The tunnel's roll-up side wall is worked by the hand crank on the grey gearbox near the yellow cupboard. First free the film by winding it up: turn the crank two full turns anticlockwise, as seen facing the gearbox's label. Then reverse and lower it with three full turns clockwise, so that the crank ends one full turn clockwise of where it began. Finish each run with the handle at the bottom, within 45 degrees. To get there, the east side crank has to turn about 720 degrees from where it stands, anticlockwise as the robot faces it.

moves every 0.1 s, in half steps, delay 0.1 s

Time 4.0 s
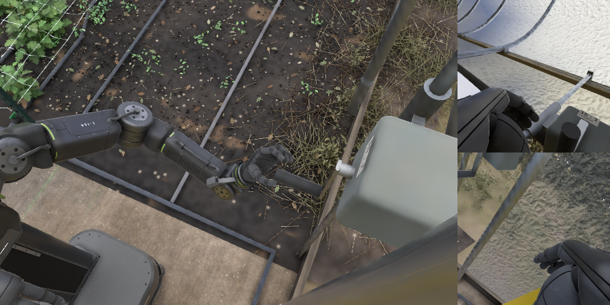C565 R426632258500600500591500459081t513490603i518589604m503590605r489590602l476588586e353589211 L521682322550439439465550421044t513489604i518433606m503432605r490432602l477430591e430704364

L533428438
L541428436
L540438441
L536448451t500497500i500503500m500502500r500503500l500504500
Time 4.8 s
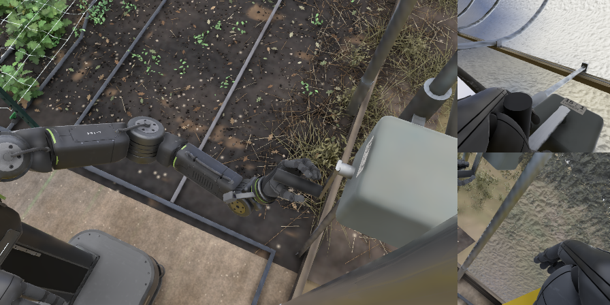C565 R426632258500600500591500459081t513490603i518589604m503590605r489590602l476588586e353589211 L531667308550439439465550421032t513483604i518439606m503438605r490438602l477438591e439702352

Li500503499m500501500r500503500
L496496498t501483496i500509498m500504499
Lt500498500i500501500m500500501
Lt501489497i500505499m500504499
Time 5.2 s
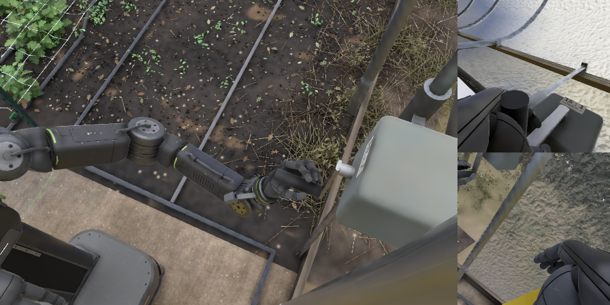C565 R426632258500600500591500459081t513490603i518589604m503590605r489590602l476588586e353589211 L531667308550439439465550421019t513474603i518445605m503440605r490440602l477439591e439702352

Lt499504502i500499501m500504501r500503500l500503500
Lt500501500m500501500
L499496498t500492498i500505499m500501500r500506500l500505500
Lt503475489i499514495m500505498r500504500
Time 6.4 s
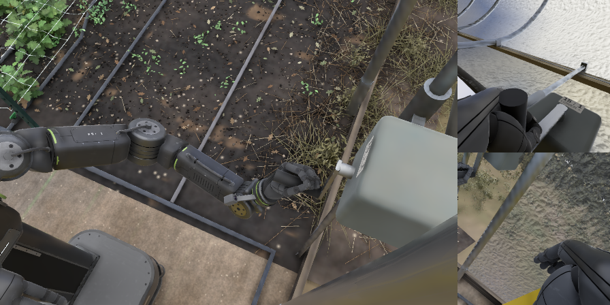C565 R427632259499600500591500459081t513490603i518589604m503590605r489590602l476588586e353589211 L530666304550438439465550421000t514456598i518453604m503456601r490452603l476445592e439703350

L444446383t505477484i500521490m501504499r501507497l501504499e507514464
L443420379t505476483i498521489m501504499e512506458
L450398391i498522489e517500457
L458380410m500504499e522488458
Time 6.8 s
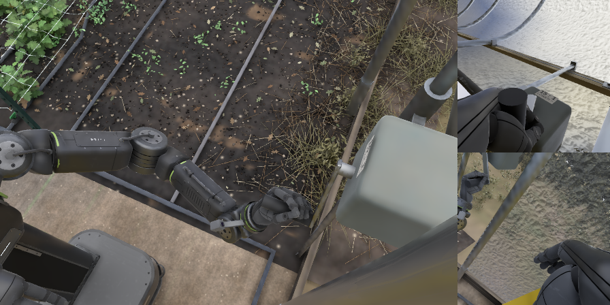C565 R426632258500600500591500459081t513490603i518589604m503590605r489590602l476588586e352589210 L522655285549437440465549420000t514455598i518453605m504457601r490455601l476446592e441705344

L468360432t504475481i498523488e526476463
L479352456m500504498e527468469
L488348479i498523488e529458478
L499350503t505474481e528450491
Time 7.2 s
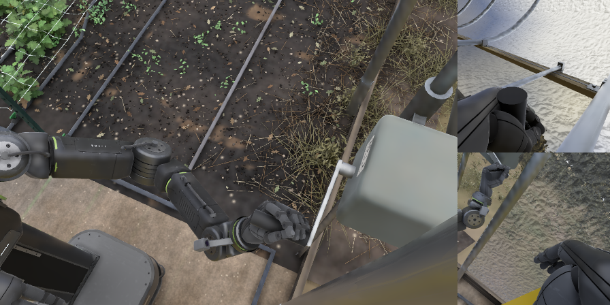C565 R426632258500600500591500459081t513490603i518589604m503590605r489590602l476588586e353589211 L519635278549436441466549420000t514455599i518454604m504459601r490456601l476446592e445701337

L509356528e528442502
L518364548i498523488e525438515
L526376570m500504498e521436527
R494498499 L534390588e514438539
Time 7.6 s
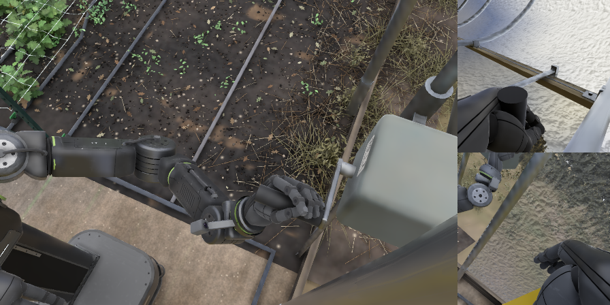C565 R426632258500600500591500459081t513490603i518589604m503590605r489590602l476588586e353589211 L522611285549436440466549420000t514455599i518453605m504459601r490456601l476446592e450691337

L543408604t505473480i498524487e508440548
L547428618
L551450627i498524487
L553474633
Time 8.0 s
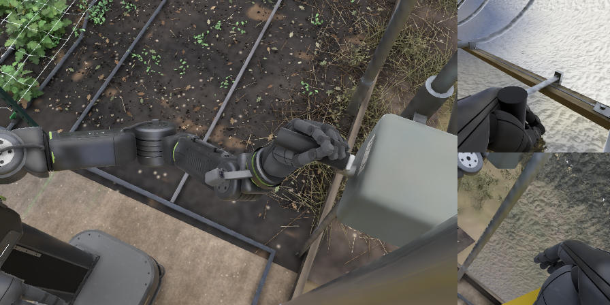C565 R426632258500600500591500459081t513490603i518589604m503590605r489590602l476588586e352589211 L529601301548436440466549420000t513455599i518454605m504460601r490456601l476446592e451682343

L554500635
L556526634
L552552629e482476561
L550576621e479482558
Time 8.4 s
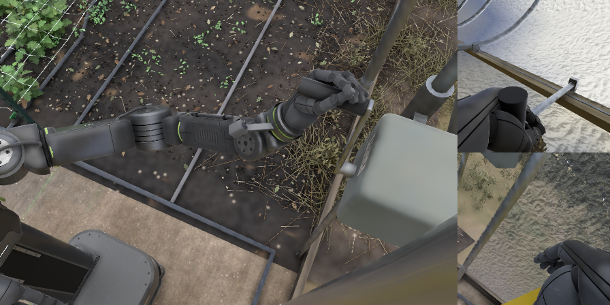C565 R425632257500600500591500459081t513490603i518589604m503590605r489590602l476588586e352589211 L538604322549436441466549420000t514455600i518454605m504460601r490455601l476446592e450678351

L544598606e478494549
L536618587e479510536
L525632565t505473479e482522527
L515642543e478536518
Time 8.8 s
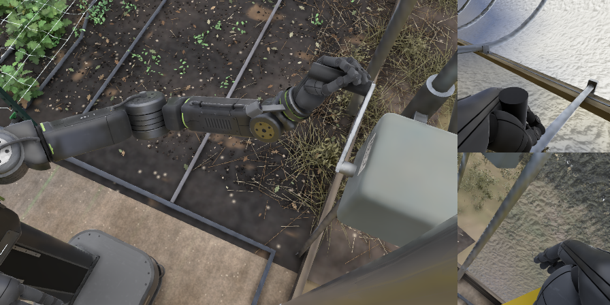C565 R426632258500600500591500459081t513490603i518589604m503590605r489590602l476588586e353589211 L544619335550437440466549420000t514455600i518454605m504460601r490454602l475446592e447679357

L504644517i497524487e480544509
L494644492e483552500
L483638465e481558494
L474632440l503504499e479560490
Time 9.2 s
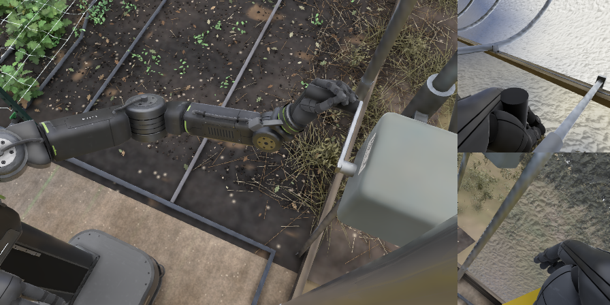C565 R426632258500600500591500459081t513490603i518589604m503590605r489590602l476588586e353589211 L543644335550438440466550420000t513455599i519454605m504460601r490449603l473444592e444687358

L463616418r500508497l504504499e478562486
R497498495 L454598398r500510496e480560482
R494498492 L447576377l506503500e483556475
L442548363e485550471
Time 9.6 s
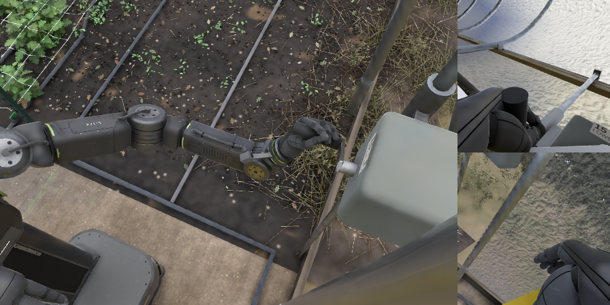C565 R427632259500600500591500459081t513490603i518589604m503590605r489590602l476588586e353589210 L538659324550438440466549420000t513454599i519454605m504460601r489448603l472444592e441697355

L447522377r501509496l505503500e491538472
L462504412r501508497e494522480
Le497506492
Ll502504499
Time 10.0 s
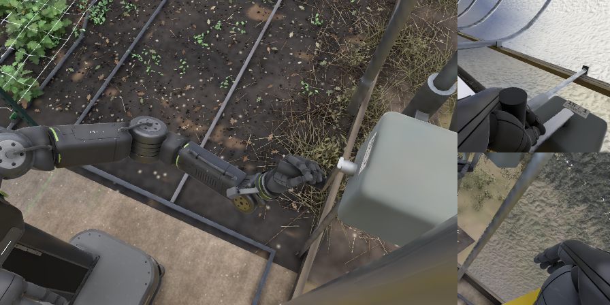C565 R426632258500600500591500459081t513490603i518589604m503590605r489590602l476588586e352589210 L532663309548437440465549420000t513454599i519455605m504460601r490454602l475444592e440702351

L496490491
hold
L494490485
L479484452
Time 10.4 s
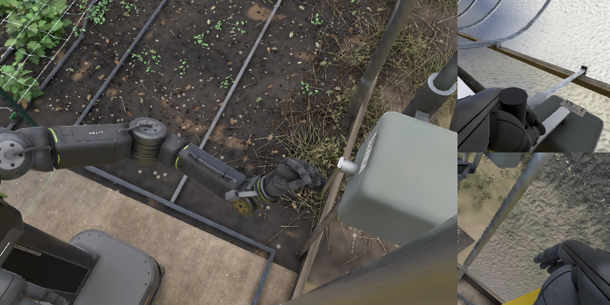C565 R426632258500600500591500459081t513490603i518589604m503590605r489590602l476588586e352589210 L532663308548436440465549420000t513454599i519455605m504460601r490454601l475444592e440702351

L460474411
L447452381
L443428372
L448404383r500503499e512502458
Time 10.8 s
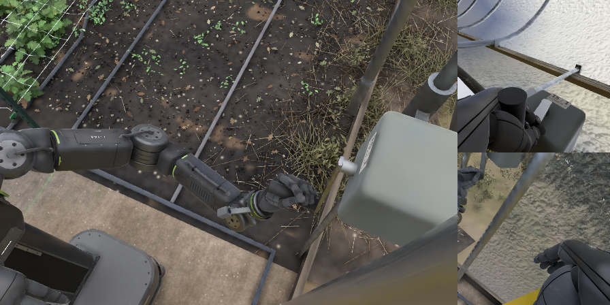C565 R426632258500600500591500459081t513490603i518589604m503590605r489590602l476588586e352589210 L525659294548436441465548420000t513454599i519455605m504460601r490456601l475445592e440705345

L455384402e519490460
L467368428e523478467
L476360448r501503499e526470467
R497500502 L486354473e527460476
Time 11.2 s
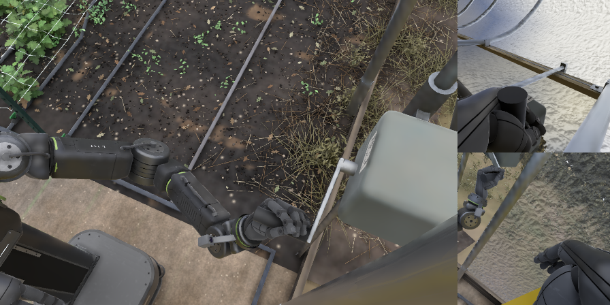C565 R426632258500600500591500459081t513490603i518589604m503590605r489590602l476588586e352589211 L519637278549435441466548419000t513454599i519455605m504460601r490456601l476445591e444703337

L495350493e529450485
L505354518r500503499e528444498
L516360540e526440509
L524370563e522438521
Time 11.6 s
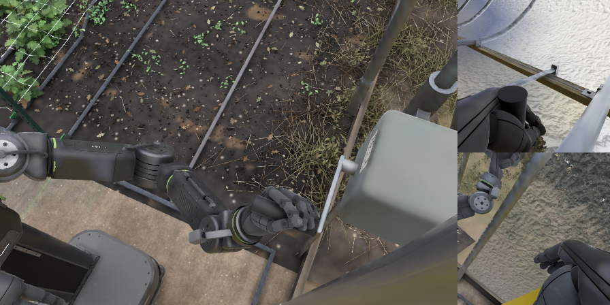C565 R426632258500600500591500459081t513490603i518589604m503590605r489590602l476588586e353589211 L520614281549436441466549420000t513454599i519455605m504460601r490456601l476445591e449694334

L532382582r500504498e518434536
L539400599
L546418612
L551444623
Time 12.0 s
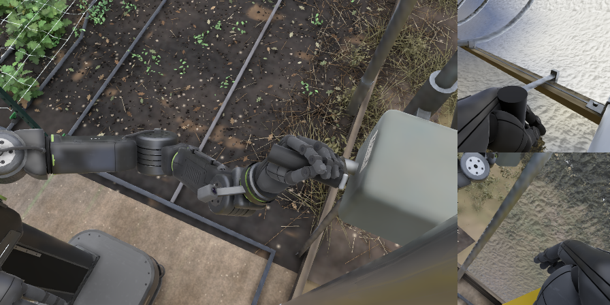C565 R426632258500600500591500459081t513490603i518589604m503590605r489590602l476588586e352589211 L526600294548436440466549420000t513454599i519455605m504460601r490457601l476445591e452684338

L554466631
R494498502 L556492634
L555516637e486466568
L556544634e481470571
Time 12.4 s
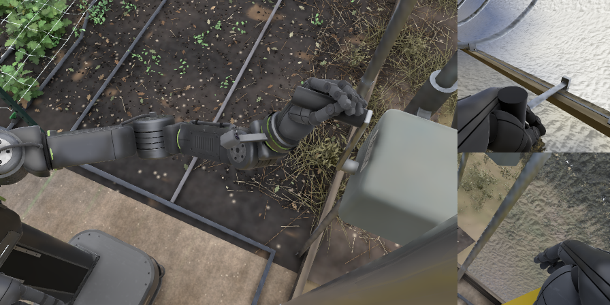C565 R426632257500600500591500459081t513490603i518589604m503590605r489590602l476588586e352589211 L534597313548435441466549420000t513454599i519455605m504460601r490457601l476446591e451679346

L552568629
L548594615
L540614596t506473479
L529630574
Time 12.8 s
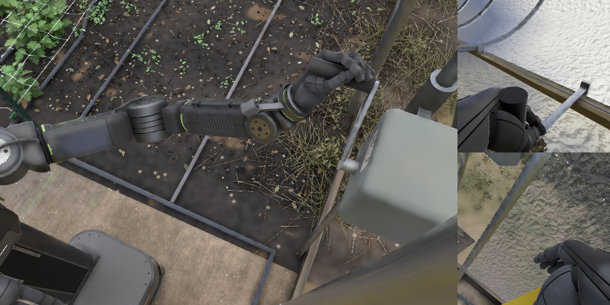C565 R426632258500600500591500459081t513490603i518589604m503590605r489590602l476588586e353589211 L543612332549436441466549420000t513454599i519455605m504460601r489455602l475445591e448677355

L520640550
L509644523
L497648499
L486644473m500503499e476558504
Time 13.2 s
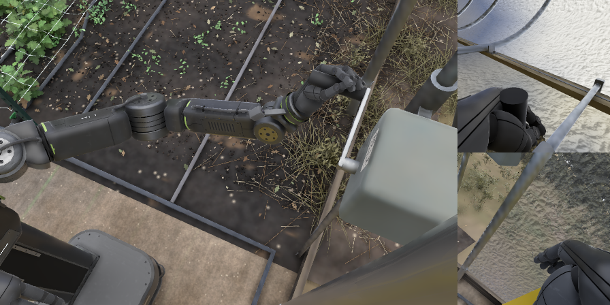C565 R426632258500600500591500459081t513490603i518589604m503590605r489590602l476588586e353589211 L544631337549437440466549420000t513454599i519455605m504460601r489452603l474444592e445683357

L476636448r501508497e476562497
R498498497 L467622423l504503500e477562491
L456606401r501511496e477562487
L449582380r502511495e478560479
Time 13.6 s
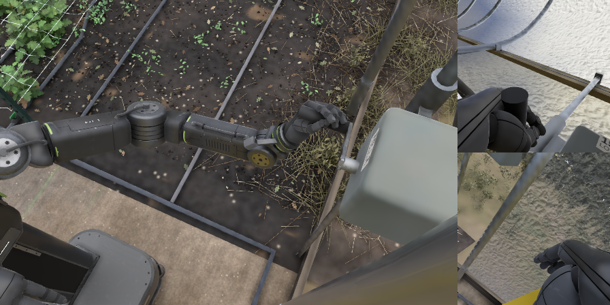C565 R426632259500600500591500459081t513490603i518589604m503590605r489590602l476588586e353589211 L540653327549437440466549420000t513453599i519455605m503461601r489450604l474442592e442693356

R493498490 L444558369t506474480i497523487e482554474
L447530377l502505499e486544473
L455508395r500507497l502504499e490530478
L470494428e495516486
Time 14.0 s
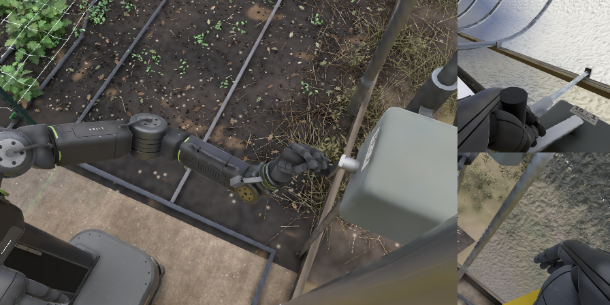C565 R426632258500600500591500459081t513490603i518589604m503590605r489590602l476588586e352589210 L532660310548436440465549420000t512453599i518457604m503461601r490454602l475443592e440701352

Li497522488m501503499e497506495
L492488481r501505498
hold
Lt507474479i497522487
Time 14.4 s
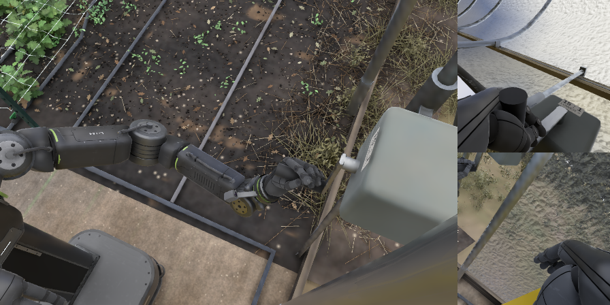C565 R426632258500600500591500459081t513490603i518589604m503590605r489590602l476588586e352589210 L531660307547435440465549420000t513453599i519457605m504461601r490455602l475443592e440702350

L496488488
L503488501
L513490525m500504498
L528482558
L546466599
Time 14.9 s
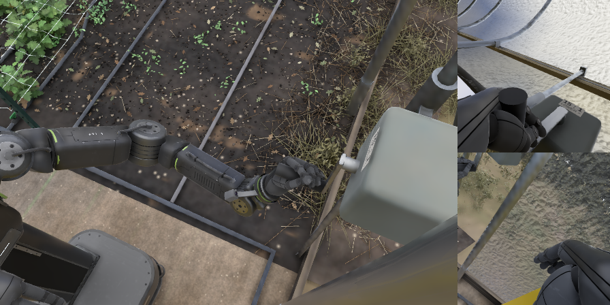C565 R426632257500600500591500459081t513490603i518589604m503590605r489590602l476588586e352589210 L533660311548436440465549420000t512453599i518458604m503462601r490457601l476444592e440701351

R498500504 L557440621
L558412630t507473479i497521488r500503499e518430536
L548386612m501502499l500502500e520426530
L536366584e517424525
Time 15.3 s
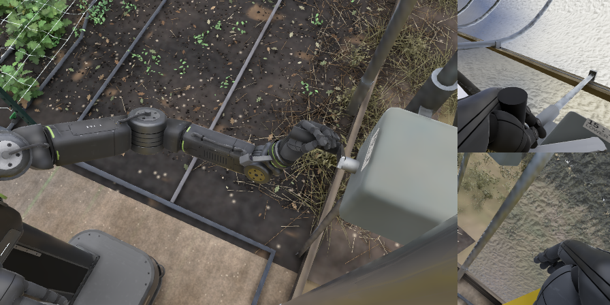C565 R426632259500600500591500459081t513490603i518589604m503590605r489590602l476588586e353589211 L542647331547437438465550421000t512454599i518459604m504463601r490457601l477444592e443692356

L524354559r500503498
L511344534l500503500
L499342506
R494498499 L485344479
